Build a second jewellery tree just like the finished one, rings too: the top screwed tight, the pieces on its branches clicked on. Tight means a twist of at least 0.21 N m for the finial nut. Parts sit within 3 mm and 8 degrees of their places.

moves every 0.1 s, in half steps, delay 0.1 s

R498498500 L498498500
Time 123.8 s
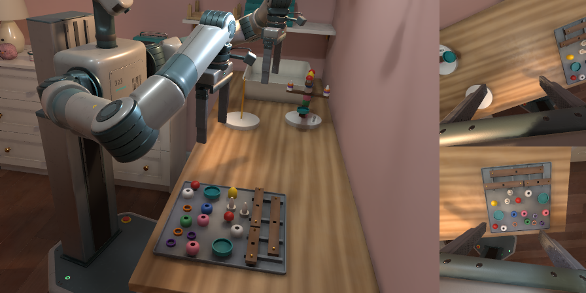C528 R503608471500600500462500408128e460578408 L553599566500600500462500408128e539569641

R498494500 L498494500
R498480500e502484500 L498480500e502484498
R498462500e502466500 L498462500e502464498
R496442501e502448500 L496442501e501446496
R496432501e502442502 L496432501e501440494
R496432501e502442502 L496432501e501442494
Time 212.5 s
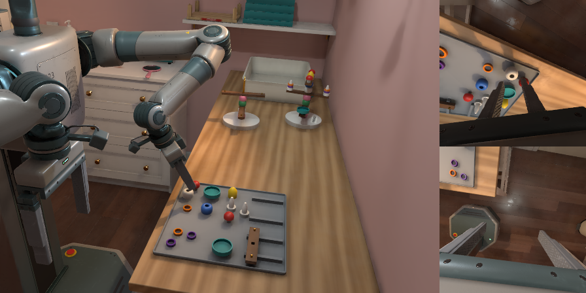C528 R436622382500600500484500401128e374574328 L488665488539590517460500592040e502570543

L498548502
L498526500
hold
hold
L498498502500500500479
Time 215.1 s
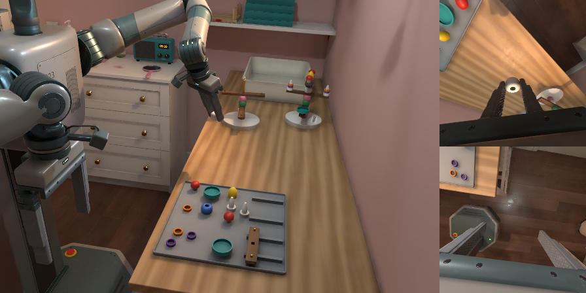C528 R436622382500600500484500401128e374574328 L509628552531591528432500574035e478546614

L543460633502480500500e425514596
L541462635502480500500e429518583
L541464633502480500500e431520574
L543466633502478498500e436522566
L543468635502478500500e443524556
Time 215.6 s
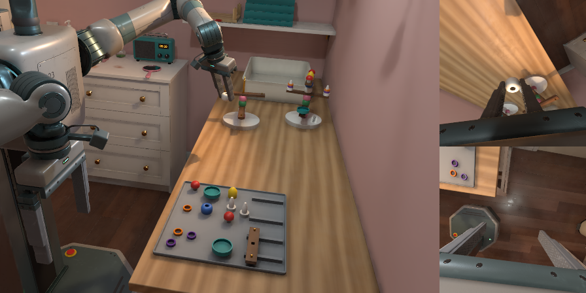C528 R436622383500600500484500401128e374574328 L518621579526591532422500563035e462550633

L543470635502478498500e447520547
L541472635502478500500
L543474635502478498500
L543476635502480500500
L543480635502480498500
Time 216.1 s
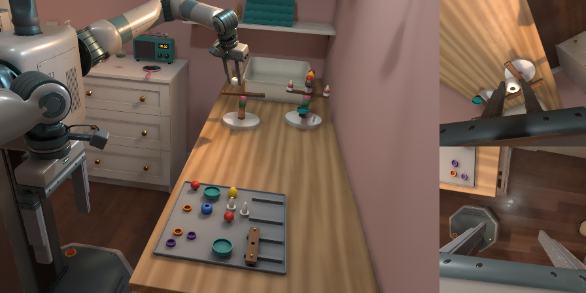C528 R436622383500600500484500401128e374574328 L527615608521591536413500549035e452554642

L543484635502480498500e480512515
L540492631502478498500e491508508
L539498625502480500500e498504502
L531508600504484499500
L524514569504490497500
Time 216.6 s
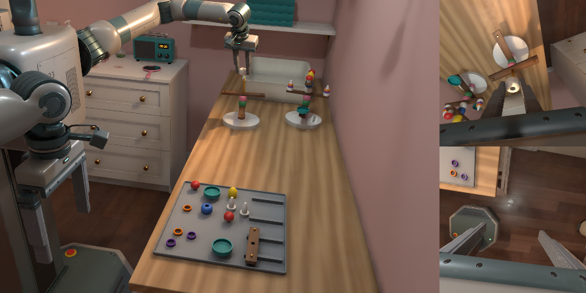C528 R436622383500600500484500401128e374574328 L535614633515591538407500537035e449557644

L512514536504494497500
hold
hold
hold
hold
hold
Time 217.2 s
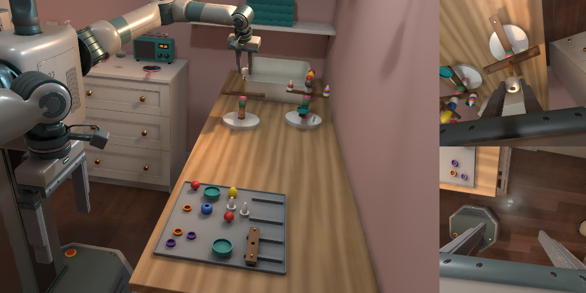C528 R436622383500600500484500401128e374574328 L538616639515590540406500534035e449558644

hold
L499496496
hold
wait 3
L494508501498500500500
L494518501
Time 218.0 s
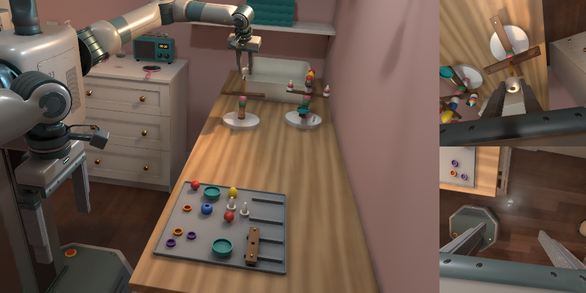C528 R436622383500600500484500401128e374574328 L538616639514590540406500534035e449558644

L494528501
L496534501
L496538499
L498544498
L498558498
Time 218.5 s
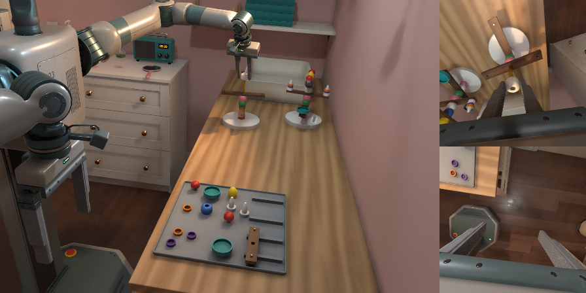C528 R436622383500600500484500401128e374574328 L537624639514591540406500534035e449561645

L498574500
L496572501
L496556501e508508497
L496530501e506502497
L498512500
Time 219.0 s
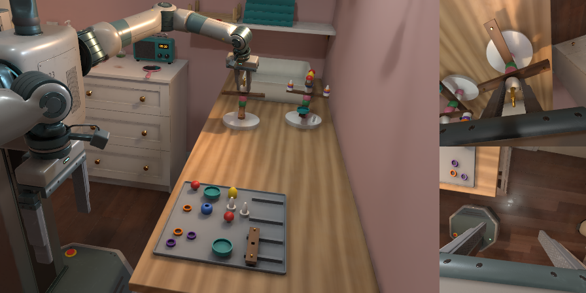C528 R436622383500600500484500401128e374574328 L537637639514591540406500534035e450564645

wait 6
L496498501
hold
hold
L496498501500500500515
L496498501500500500510
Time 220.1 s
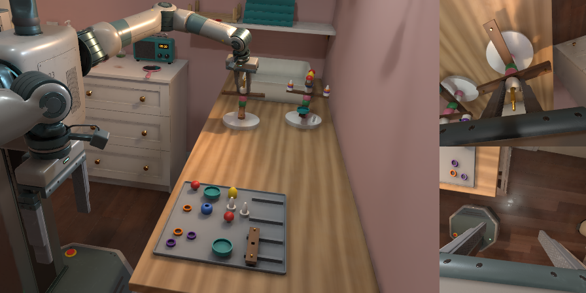C528 R436622383500600500484500401128e374574328 L537637639514591540406500534035e450564645

hold
hold
L497496496
L495494481500502500500
L489494457500504500500
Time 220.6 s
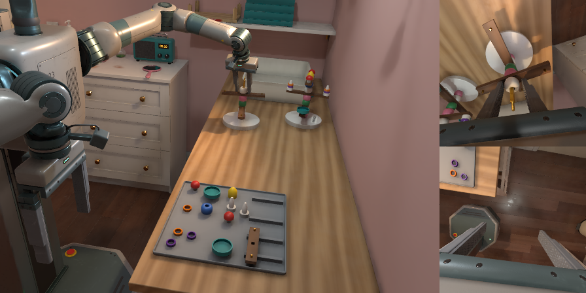C528 R436622383500600500484500401128e374574328 L537637638514591540406500534045e450564645

L481496424500510500500
L476500394500514500500
L473504375500516500500e529484479
L471506365500516500503
L469508363498518500500
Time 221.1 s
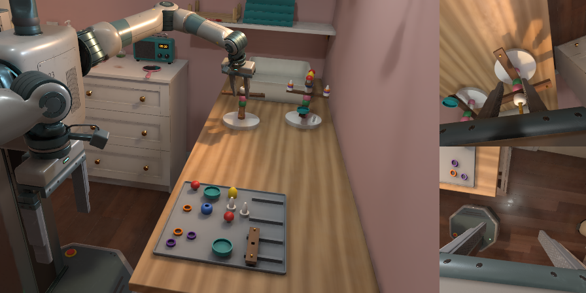C528 R436622383500600500484500401128e374574328 L533638617518590539409500542045e453562642

L469510363498518500500
L469512365498518502500e555480454
L469514365498518502500
L471514363498518502500
L469514363498518500500
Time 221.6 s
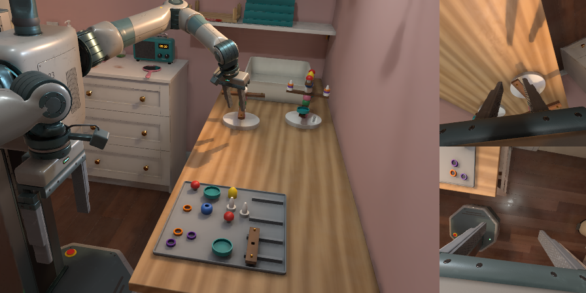C528 R436622383500600500484500401128e374574328 L527640589523591536416500554048e465558633

L469514363498518500500e571482425
L469516365498518500500
L471516365500518500500
L471518365500518500500
L471516365498520500500e570494395
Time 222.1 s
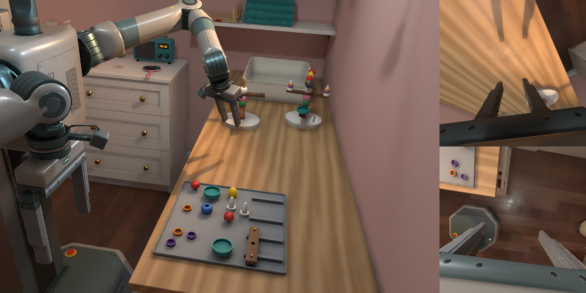C528 R436622382500600500484500401128e374574328 L521644560528590533424500565048e480556615

L469516363498520500500e566492387
L469516365498520500500
L469516365498518500500
L471518365498518502500
L471518365498518500500e547512370
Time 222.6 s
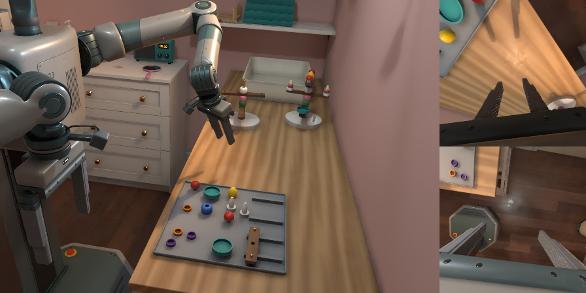C528 R436622382500600500484500401128e374574328 L515648531532591528433500574048e493556591

L471520365498518500500e541512367
L469518365498520500500e532514367
L470520367498520500500e525518370
L470520367498520500500e519522371
L471522367498518500500e513524372
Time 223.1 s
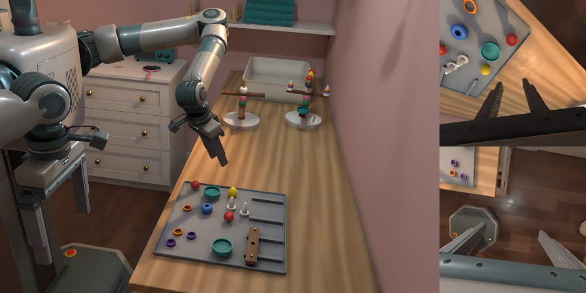C528 R436622382500600500484500401128e374574328 L509652502535591524444500583048e500558563

L471522367498518500500e507526373
L472524369498518500500e499526374
L471524377498518498500
L477524400498514498500
L484518430498510498500
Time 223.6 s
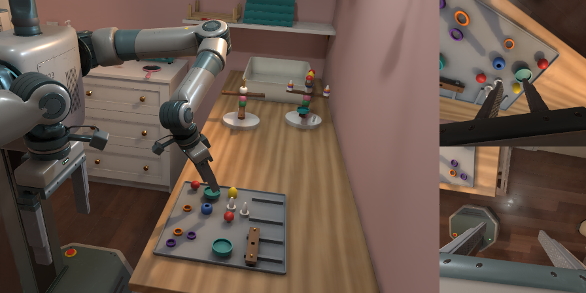C528 R436622382500600500484500401128e374574328 L503657475537591519455500589048e500564538

L491512461500506500500
hold
hold
hold
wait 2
L499498504
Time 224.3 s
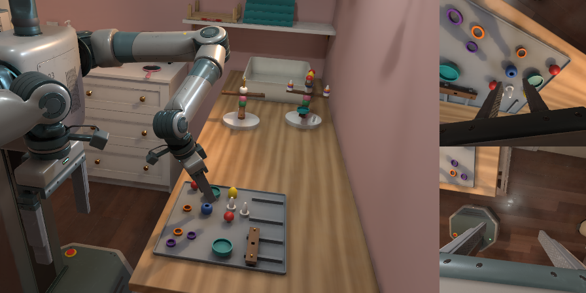C528 R436622382500600500484500401128e374574328 L503659470538591518457500590048e500565533

hold
hold
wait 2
L500512502
L502528502498500498500
L500550502
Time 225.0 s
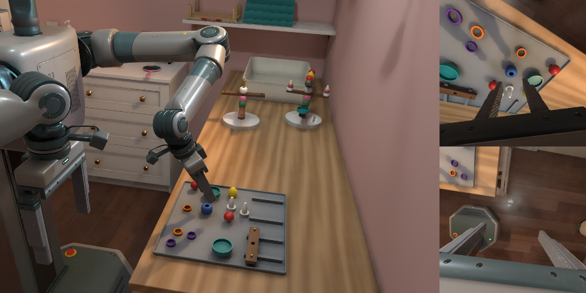C528 R436622382500600500484500401128e374574328 L503660470538591518457500590048e500567533

L500562502
L498560500
L500546500
L498528500
hold
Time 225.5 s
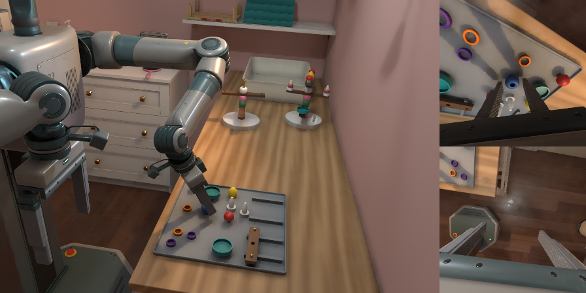C528 R436622382500600500484500401128e374574328 L503672470538591518457501590048e500575532

hold
L498498502500500500472
hold
hold
hold
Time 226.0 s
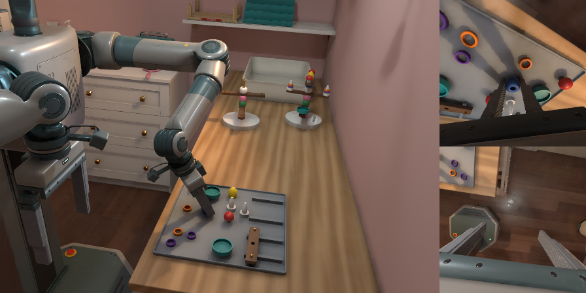C528 R436622382500600500484500401128e374574328 L503673470538591518457501590034e500575532

L499494504
L502478510e501480508
Re500502500 L504458522500498500500e503466518
L508436547500494500500e503448544
L513424575500490500500e506446574
L519420600500486500500e504438597
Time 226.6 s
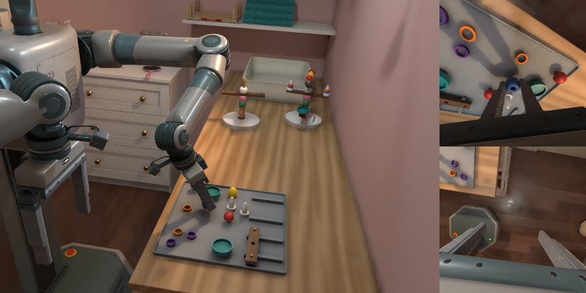C528 R436622382500600500484500401128e374575328 L504666474538591518456501590034e501568538

L524422616500484500500
L523430624500484500500
L525434626502484500500
L524440628502482502500e484456622
L526444628502482502500e478460621
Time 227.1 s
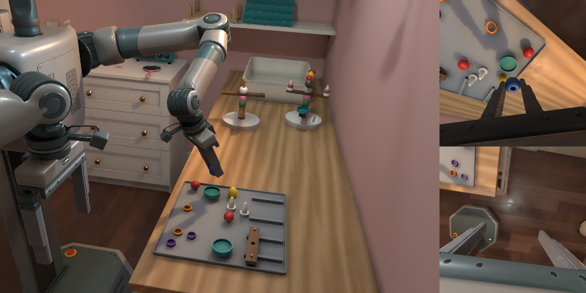C528 R436622382500600500484500401128e374574328 L508652496536591521447501585034e501558559

L524446630502482500500e472462620
L524450632500482500500e464470624
L524450632500482500500e458476623
L527452633500482500500e450480626
L525454634502482500500e447484618
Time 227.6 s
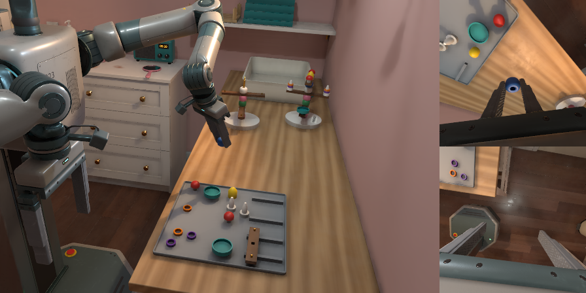C528 R436622382500600500484500401128e374574328 L515640526533591526436501577034e492550591

L527456633502482500500e442488613
L525458634502482500500e439494608
L527458633502482500500e435498606
L525458636502482500500e433502598
L525460636500482500500e430506593
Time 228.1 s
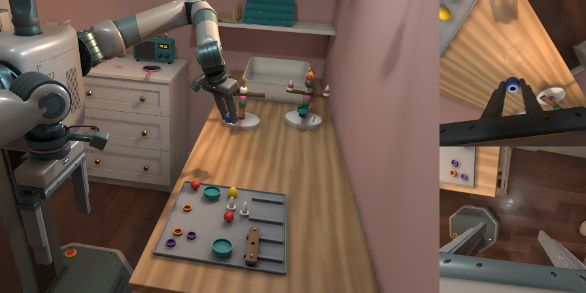C528 R436622382500600500484500401128e374574328 L520631553529591530426501568034e478549615

L525462634500482500500e431508585
L525462634500482500500e434512576
L525464634502482500500e437516569
L527464635502482498500e439516561
L527468635502482498500e444518554
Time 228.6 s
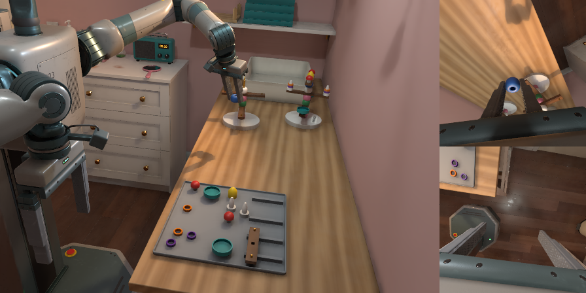C528 R436622382500600500484500401128e374574328 L526623582524591533418501558034e463551632

L525468636502482498500e447516547
L525470636502482500500
L525470638502482500500
L525474638502482500500
L525478636502482500500
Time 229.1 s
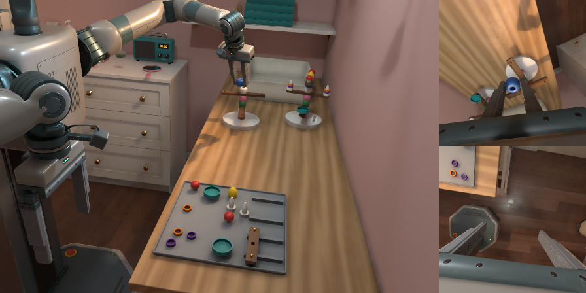C528 R436622383500600500484500401128e374574328 L531617607520591536412500548034e454554640

L527484633502482498500e478510516
L525488626502482498500
L519500600502486498500
L512508571502490500500
L506512537
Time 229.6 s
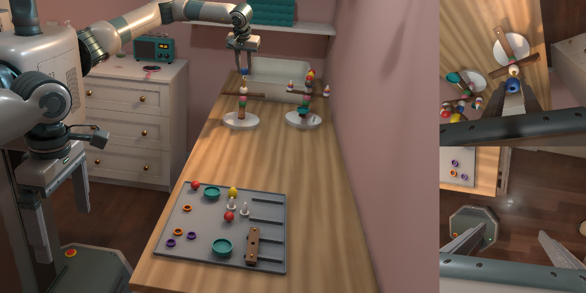C528 R436622383500600500484500401128e374574328 L537615636515591538406500535034e449558644

L503506516
hold
hold
hold
hold
hold
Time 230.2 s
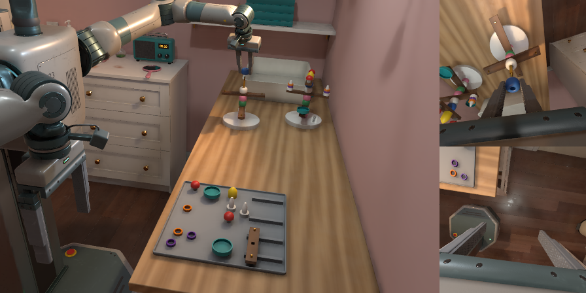C528 R436622383500600500484500401128e374574328 L538616639514591539406500534034e449558644

L497496496
hold
hold
L498498498
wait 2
L498508498
L496520499
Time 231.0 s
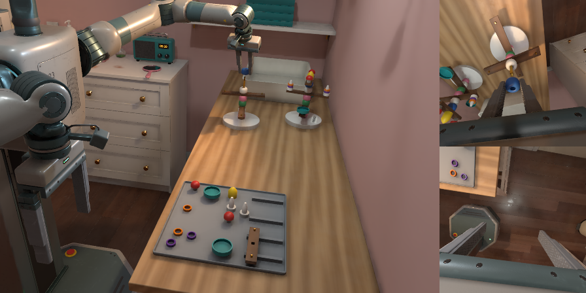C528 R436622383500600500484500401128e374574328 L538616639514591539406500534034e449558644

L496530499
L496536501
L498542500
L498546500
L498548498
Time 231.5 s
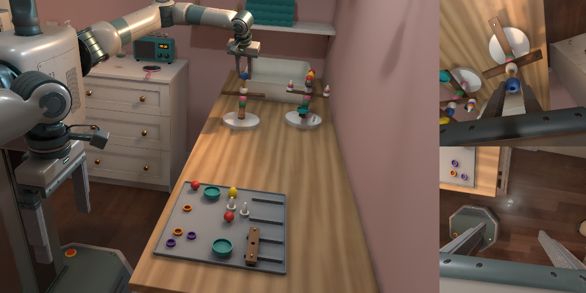C528 R436622383500600500484500401128e374574328 L538624639514591539406500534034e449561645

L498544500
L498530500e502504500
Le504496497
L498502498500500498500
hold
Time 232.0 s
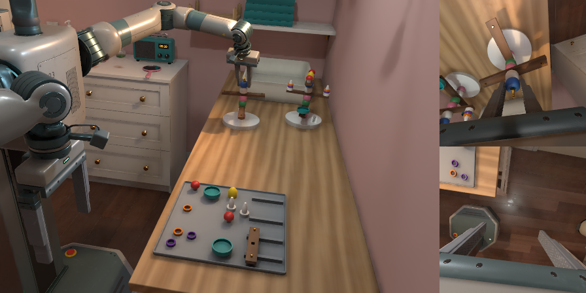C528 R436622383500600500484500401128e374574328 L537631639514591540406500534034e449563645

hold
hold
L498498500500500500514
L498498500500500500511
hold
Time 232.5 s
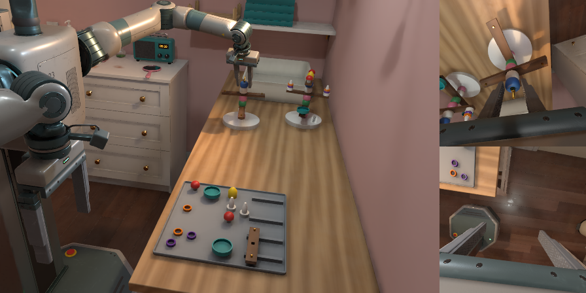C528 R436622383500600500484500401128e374574328 L538631639515591539406501534048e449562645

hold
L494492491
L491482473
L488476443
L487474409498498502500
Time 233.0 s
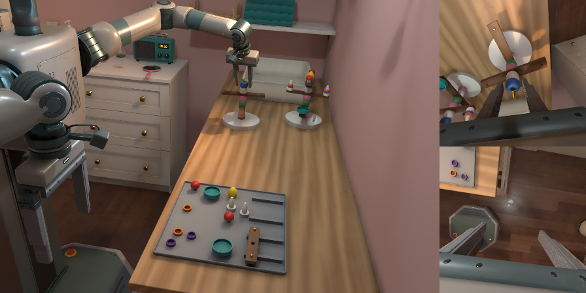C528 R436622383500600500484500401128e374574328 L537629635515591539406501534045e450561645

L486480383494498503500
L488488366492496503500e552470459
L489496362492496503494e557470452
L489502360492496503500e564472445
L491506360492496503500e563478443
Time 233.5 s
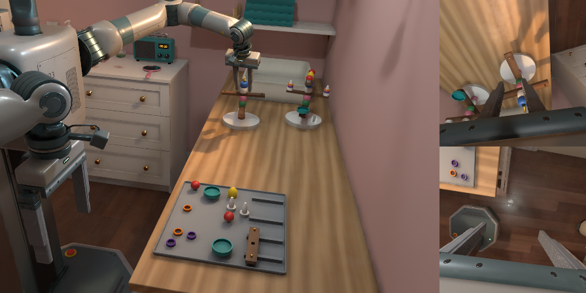C528 R436622383500600500484500401128e374574328 L535627608512592536405500531039e460556636

L491508360490498504500e565480438
L493510361490498502500e564482434
L493514361490498504500e567488428
L494516359490496502500e566490424
L494518359490496504500e566492420
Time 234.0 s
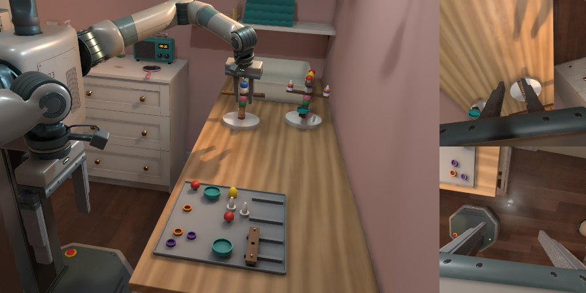C528 R436622383500600500484500401128e374574328 L533630579510594531404500529039e473552623

L495518361490496502500e563494416
L495518361490496504500e562496410
L495520361490496502500
L495520363490498502500
L495522363490498502500
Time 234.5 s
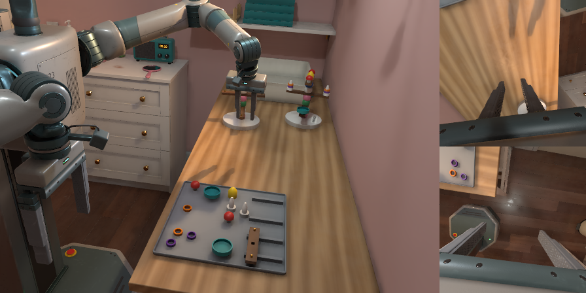C528 R436622382500600500484500401128e374574328 L533634549507596526404500527039e486552604

L497522363490498502500
L495524363490496502500
L497524363490496502500e541514396
L497524363490496502500e537516394
L497524363490496502500e532516391
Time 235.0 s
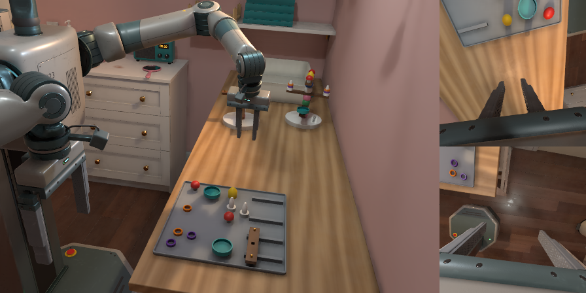C528 R436622382500600500484500401128e374574328 L533639520505598520403500524039e496554582

L497526363490496502500
L497526363490498502500
L497528365490498502500
L497526365490498502500
L497528365488496500500
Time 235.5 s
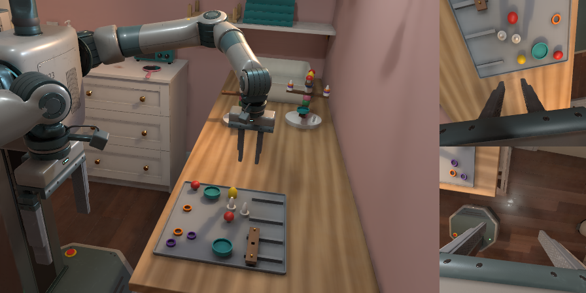C528 R436622382500600500484500401128e374574328 L532645490503599514402499522039e501560559

L497528365488496500500
L497530365490496500500
L499530364490496500500
L499532364490496500500
L499532364490496500500
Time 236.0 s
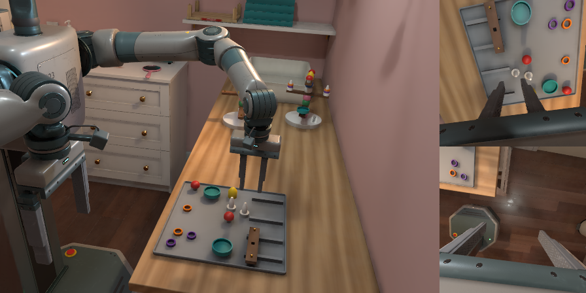C528 R436622382500600500484500401128e374574328 L532652461501600507402500519039e500568534

L498532367490498500500
L498534370490498500500
L499532389492498499500
L500530415494498499500
L501520447496498499500
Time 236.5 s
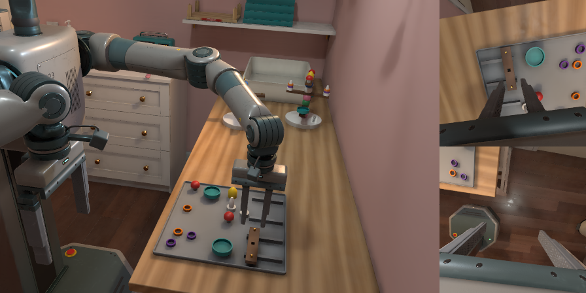C528 R436622382500600500484500401128e374574328 L532659435499600502401499517039e493578509

L500510476
hold
hold
hold
hold
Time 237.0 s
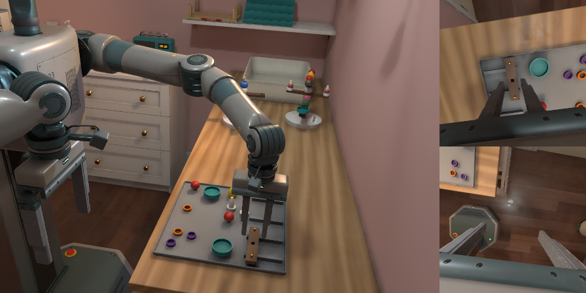C528 R436622382500600500484500401128e375574328 L533661432500600501401500516039e491580505

hold
hold
L499498504
L499498506
hold
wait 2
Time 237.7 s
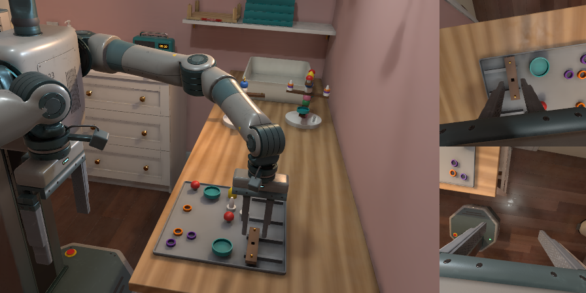C528 R436622382500600500484500401128e374574328 L533661432500600501401500516039e491580506

hold
L498520502
L498540502498500500500
L498558502
L498554502
L496538503
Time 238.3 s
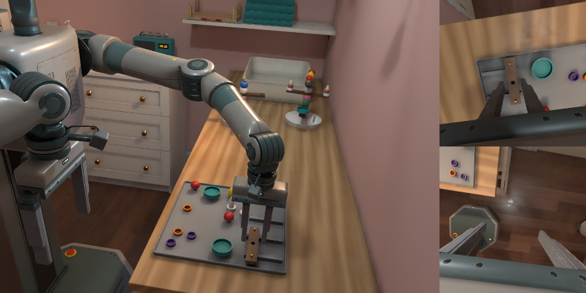C528 R436622382500600500484500401128e374574328 L533669432500600500401500516039e491585505

L496518503500502498500
hold
L498498502500500500473
L498496502500500500500
hold
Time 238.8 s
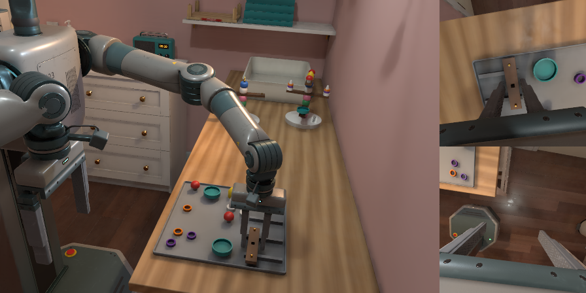C528 R436622382500600500484500401128e374574328 L533671432500600500401500517027e491586505

hold
L499494506
L499482518
L498466537
L499450569
L500440597498498500500
